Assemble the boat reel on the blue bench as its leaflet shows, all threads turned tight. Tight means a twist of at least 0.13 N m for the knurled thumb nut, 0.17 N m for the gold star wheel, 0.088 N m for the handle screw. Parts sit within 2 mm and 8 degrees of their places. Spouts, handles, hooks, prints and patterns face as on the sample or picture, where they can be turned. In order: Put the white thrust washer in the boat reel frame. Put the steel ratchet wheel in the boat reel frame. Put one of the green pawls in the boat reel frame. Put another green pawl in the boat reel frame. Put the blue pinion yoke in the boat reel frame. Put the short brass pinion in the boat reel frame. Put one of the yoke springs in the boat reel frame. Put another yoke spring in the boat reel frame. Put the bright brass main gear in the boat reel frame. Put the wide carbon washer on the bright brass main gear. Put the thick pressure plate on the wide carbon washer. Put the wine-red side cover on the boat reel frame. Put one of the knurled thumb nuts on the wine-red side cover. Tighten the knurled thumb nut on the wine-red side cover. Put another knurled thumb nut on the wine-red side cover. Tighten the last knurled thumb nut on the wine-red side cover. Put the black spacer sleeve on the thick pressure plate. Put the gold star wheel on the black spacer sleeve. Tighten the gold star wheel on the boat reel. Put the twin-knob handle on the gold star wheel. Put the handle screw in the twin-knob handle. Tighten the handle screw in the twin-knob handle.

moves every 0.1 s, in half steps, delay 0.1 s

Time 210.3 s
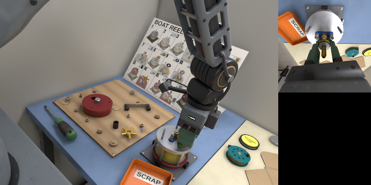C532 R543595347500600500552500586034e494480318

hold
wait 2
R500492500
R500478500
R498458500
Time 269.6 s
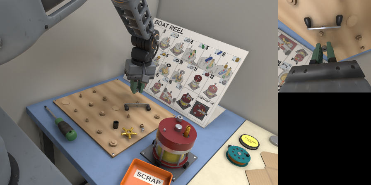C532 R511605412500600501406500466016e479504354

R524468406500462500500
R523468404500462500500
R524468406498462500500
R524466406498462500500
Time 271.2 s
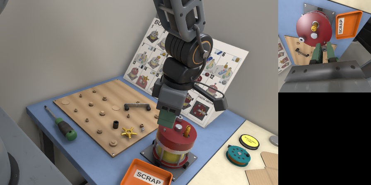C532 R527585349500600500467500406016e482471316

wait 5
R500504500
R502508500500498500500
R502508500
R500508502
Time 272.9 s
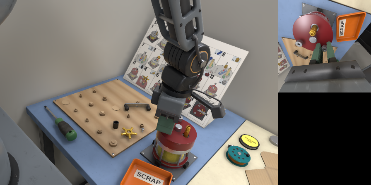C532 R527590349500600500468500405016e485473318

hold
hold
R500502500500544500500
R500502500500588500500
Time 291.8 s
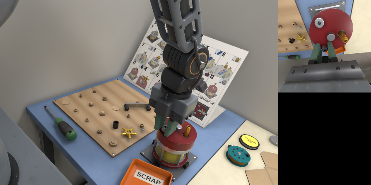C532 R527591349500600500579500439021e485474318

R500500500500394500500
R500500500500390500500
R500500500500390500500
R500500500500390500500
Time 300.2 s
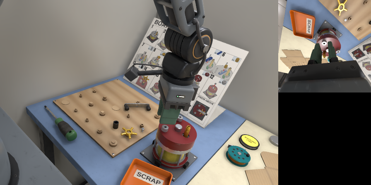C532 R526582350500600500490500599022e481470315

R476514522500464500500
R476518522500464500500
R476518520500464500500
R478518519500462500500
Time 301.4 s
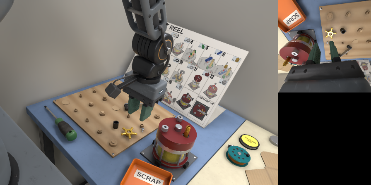C532 R511592362500600499421500561030e478473325

R476516520500464500500
R476518520500464500500
R476518522500462500500
R478518519500462500500
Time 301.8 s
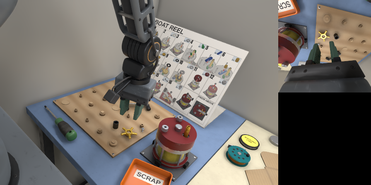C532 R505596367500600500406500533030e477475329

R478516519500464500500
R476516522500464500500
R476518522500464500500
R478518519500466502500
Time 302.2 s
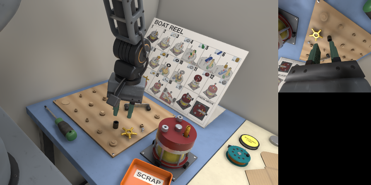C532 R500600371500600500400500509030e475477334

R481518515500470502500
R484520512500476500500
R492522508502486500500
R497520503500494500500
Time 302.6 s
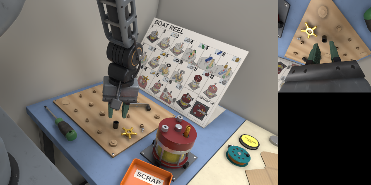C532 R496604375500600500401500484030e475480338

R500512502500498500500
hold
hold
R500498498
hold
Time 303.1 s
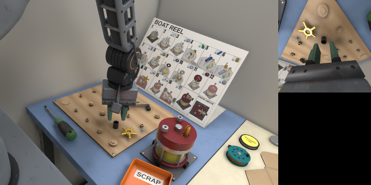C532 R496607376500600500402500483030e475482340

hold
hold
R500506500
R500512500
R502518500
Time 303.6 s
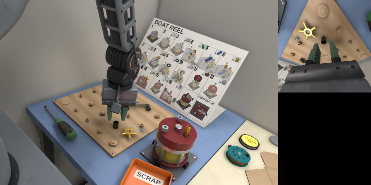C532 R496607375500600500402500483030e475482340

R502520500
R500520500
R500518500
R500512500
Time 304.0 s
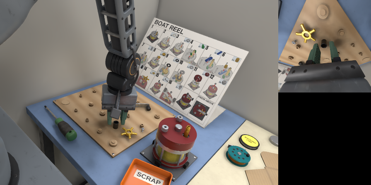C532 R496611375500600500402500483030e477485342

R500506500
hold
hold
R500500500500500500483
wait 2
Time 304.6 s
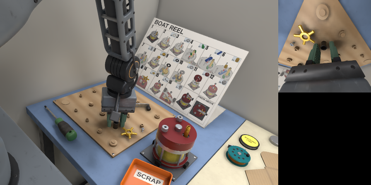C532 R496613375500600500402500483030e477486343

hold
hold
hold
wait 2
R500494500
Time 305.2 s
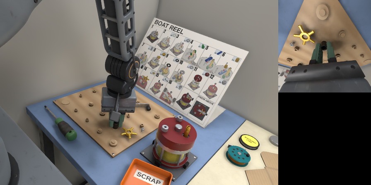C532 R496613375500600500402500483016e477486343

R500484500
R500470500
R502462498500502500500
R509462494500512500500
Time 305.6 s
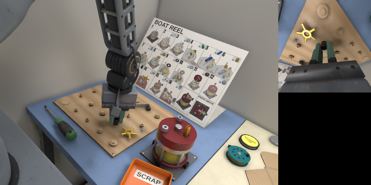C532 R496608375500600500401500483016e476484341

R518466490500522500500
R526472486500528500500
R529476481500534500500
R530478481500538500500
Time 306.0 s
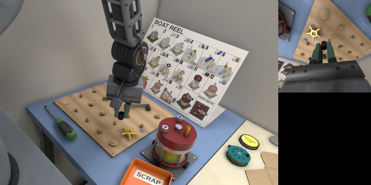C532 R500601373500600500400500500016e476479336

R530480481498536500500
R529480483498536500500
R529478483500536500500
R530478481500536500500
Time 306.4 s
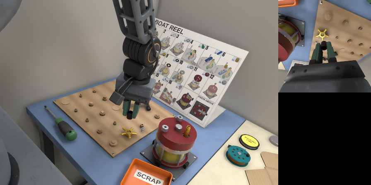C532 R507597369500600500404500529016e478477331

R530478481500538500500
R531478483500538500500
R530480481500536500500
R530480481500536498500
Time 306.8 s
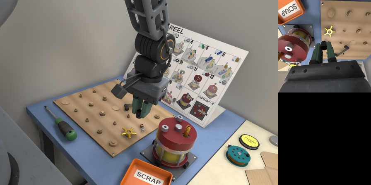C532 R513592365499600500416499555016e479474327

R529478481500536498500
R529478483500536500500
R531478483500536500500
R530478481500536500500
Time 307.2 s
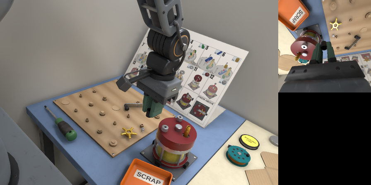C532 R520587361500600500435500576016e480473323

R530478481500538500500
R530480481498538500500
R530480481498536500500
R529478483500536500500
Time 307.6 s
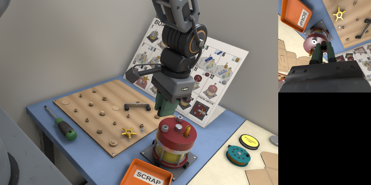C532 R527583357500600500459500591016e481472319

R529478481500536500500
R531478483500536500500
R531478483500536500500
R529480481500536500500
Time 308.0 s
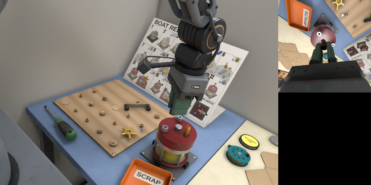C532 R534578353500600500485500599016e482471316

R529480481500536500500
R530480481500536500500
R529484483500534500500
R524502486500528498500
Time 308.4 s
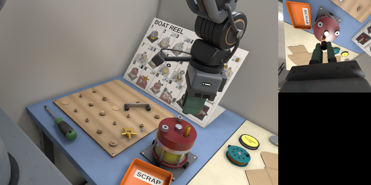C532 R540573349500600500513500599016e483470313

R516522490500520498500
R509528494500512500500
R503522497
R500512500
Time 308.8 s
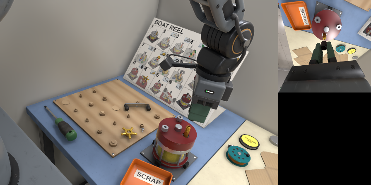C532 R543577347500600500526500597016e486472313

hold
hold
R500500500
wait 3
R500502500
R500506500
R500508500
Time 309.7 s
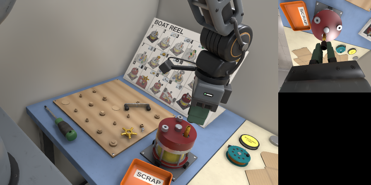C532 R543578347500600500526500597016e487473314

R500510502
R500510502
R500510500
R500510500
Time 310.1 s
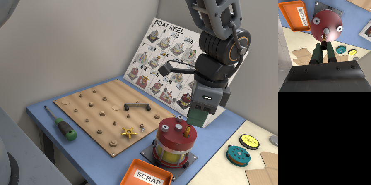C532 R543581347500600500526500597016e488474315

R500510500
R502510500
R500510500
R500510500
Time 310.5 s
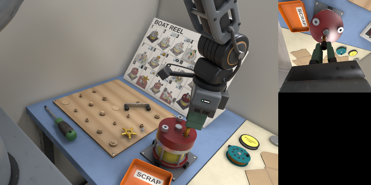C532 R543583347500600500526500597016e489475315

R500512500
R500510500
R500510500
R500510500
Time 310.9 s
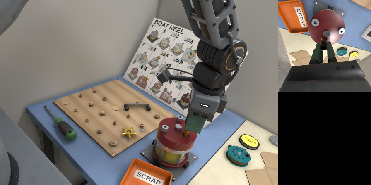C532 R543585347500600500526500597016e490476316

R500512500
R500510500
R500510500
R500510500
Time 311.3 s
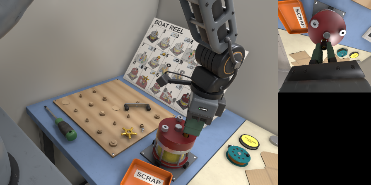C532 R543587347500600500526500597016e491477316

R500510500
R500510500
R500510500
R500508500
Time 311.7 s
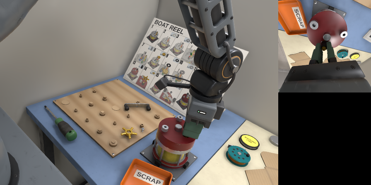C532 R543590347500600500526500597016e492478317

R500508500
hold
hold
hold
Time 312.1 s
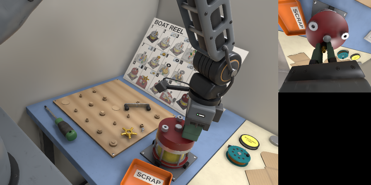C532 R543591347500600500526500597016e493479317

R500500500500500500510
R500500500500500500504
hold
hold
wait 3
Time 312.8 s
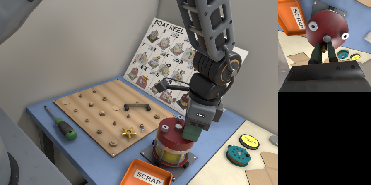C532 R543591347500600500526500597020e493479317

hold
R500490500
R500476500
R498454500498498500500
R496442501498494500538
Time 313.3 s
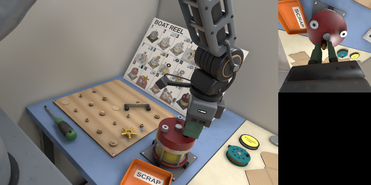C532 R543588347500600500526500597020e492478317

R491454506500482500500
R483478508500470500500
R480496511500464500500
R480502511500464502500
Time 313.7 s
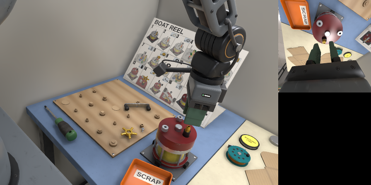C532 R541580348500600500513500599028e487473315

R480506511500464502500
R480506511500464500500
R480506511500464500500
R480506511500464500500
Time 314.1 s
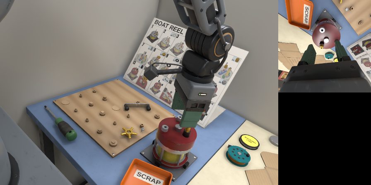C532 R536581351500600500482500598058e485472316

R480506511500464500500
R480506511500464500500
R480506511500464500500
R482506510500464500500
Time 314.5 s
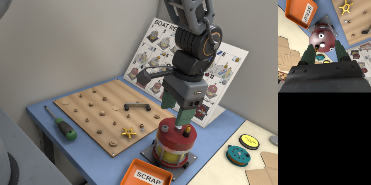C532 R532582353500600499455500589058e483472317

R480504511500464500500
R480506511500464500500
R479506509500464502500
R480506511500464502500
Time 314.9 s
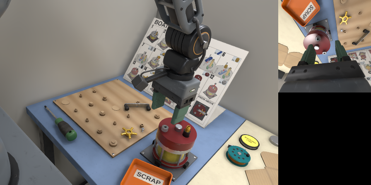C532 R527583355500600499432500574058e482472318

R480504511502464500500
R480506511502464500500
R480506511500464500500
R482506510500464500500
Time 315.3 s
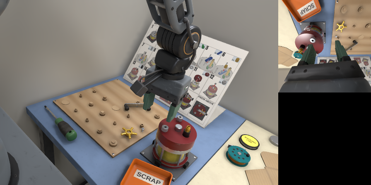C532 R523585357500600500415500552058e480471319

R480504511500464500500
R480504511500464500500
R480506511500464500500
R479506509500464500500
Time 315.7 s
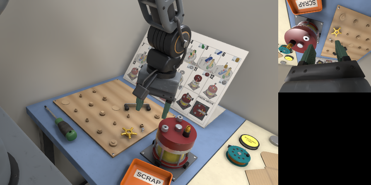C532 R519585360500600500404500530058e479471321

R480506511500464500500
R480506511500464500500
R480506511500464500500
R480506511500464500500
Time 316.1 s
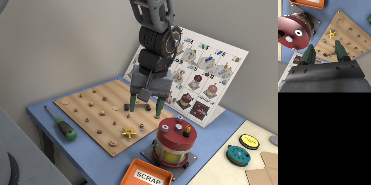C532 R514587362500600500400500498058e477471323

R480506511500464502500
R480506511500464502500
R481504508500464500500
R481510508500464500500
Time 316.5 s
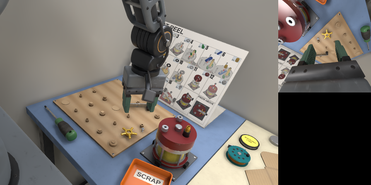C532 R509588364499600500404499471058e476471324

R484536510500470500500
R487564507500480500500
R495572503500490500500
R498564500
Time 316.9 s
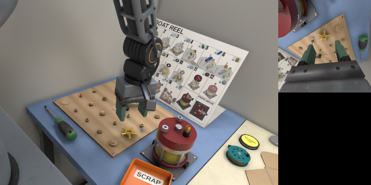C532 R506598366500600499412499453058e477475329

R500544500
R500526500502500500500
R500512500
hold
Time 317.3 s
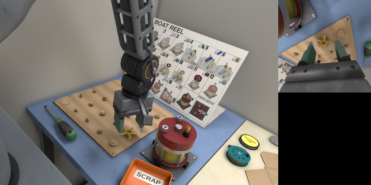C532 R506607366500600500412500452058e481481334

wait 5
R502504500
R502510500
R502518500
R500522500
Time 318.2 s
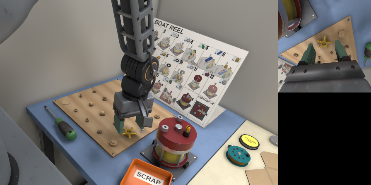C532 R506608366500600500412500452058e482482335

R500520500
R500518500500498500500
R500512502
R500506500
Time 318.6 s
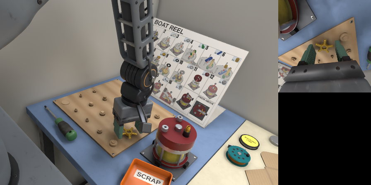C532 R506612366500600500412500452058e484485337

R500502500
hold
R500500500500500500481
hold
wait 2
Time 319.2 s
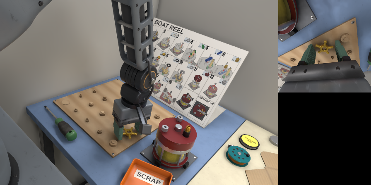C532 R506613366500600500413500451058e484486337

hold
hold
hold
hold
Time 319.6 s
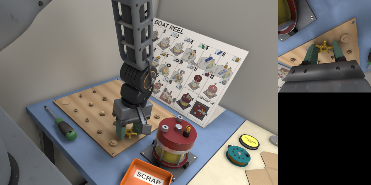C532 R506613366500600500413500451045e484486337

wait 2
R500490500
R500476500
R500454500
R502432500
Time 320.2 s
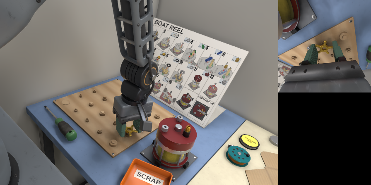C532 R506611366500600500413500451045e483484336

R509418494498492500500
R520418487498484500500
R531440483500474500500
R540464479500466500500
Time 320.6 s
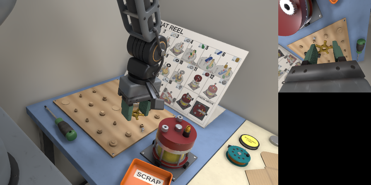C532 R509593364500600500417500444045e478474328

R544478476500464500500
R544480476500464500500
R544478476500464500500
R544478476500464500500
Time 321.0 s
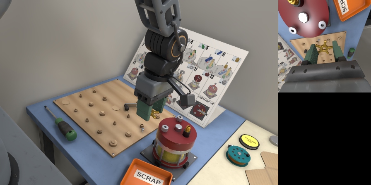C532 R519587359500600500436500423045e479472322

R544478476500462500500
R544478476500462500500
R544478476500464500500
R544478476500464500500
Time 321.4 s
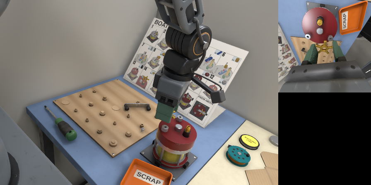C532 R529582354499600500460500408045e482471318

R542478476500464498500
R540482479500466498500
R535488482500470500500
R527496486500476500500
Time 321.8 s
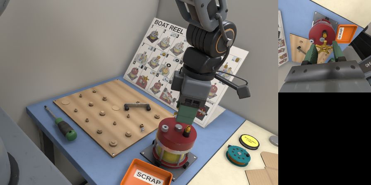C532 R538578349500600500485500401045e484471315

R516506490500486500500
R509514496500494500500
R504512499
hold
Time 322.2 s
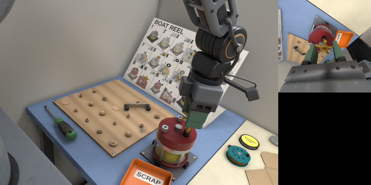C532 R541580347499600500495500400045e487473314

hold
hold
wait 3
R500500500500498500500
R500502500
